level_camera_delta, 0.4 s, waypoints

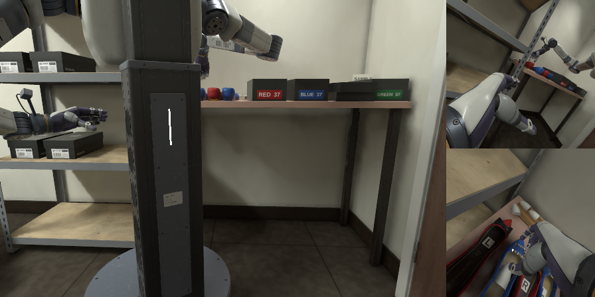R -127 -50 1341, -3 100 -7, -10 7 99, 41, tips 15 8 124, 15 85 125, 6 43 74, -10 40 66, -21 40 59. L -425 90 867, 95 23 19, 10 34 -94, 96, tips 15 12 123, 21 -106 124, 4 -106 125, -13 -107 122, -28 -104 102. Base. Camera 854, 0 21 98, 100 0 0

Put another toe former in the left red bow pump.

R442516647499448510499t500500500i500500500m500500500l500499501 L500500500
